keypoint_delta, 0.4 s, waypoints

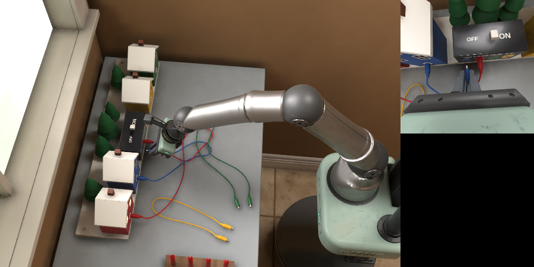R -149 1384 770, -49 87 5, 10 0 100, 11. Camera 1441, 0 86 51, 100 0 0

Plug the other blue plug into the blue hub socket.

R484500501501500511499500489
